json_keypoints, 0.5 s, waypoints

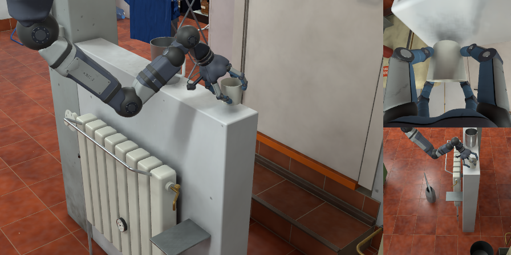R 560 -170 1225, 59 -18 -78, 74 52 44, 73, tips 0 -45 147, 45 0 147, 0 44 146, -44 0 146. Base. Camera -516 -1244 1886, 57 68 -47, 77 -64 1
{"arm": {"points": [488.9, -147.9, 1318.7, 526.0, -193.5, 1204.2, 594.5, -145.6, 1245.2], "thumb": [0.0, -45.0, 146.6], "index": [44.8, 0.1, 146.6], "middle": [0.1, 44.1, 146.2], "ring": [-44.4, -0.3, 146.4]}, "base": [0.0, 0.0, 0.000]}

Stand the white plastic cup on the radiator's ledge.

{"arm": {"points": [335.6, -169.1, 1294.5, 377.9, -221.8, 1187.9, 439.3, -190.8, 1225.9], "thumb": [0.0, -38.5, 145.8], "index": [34.7, 0.3, 145.0], "middle": [0.1, 35.8, 144.5], "ring": [-35.5, 0.0, 144.9]}}
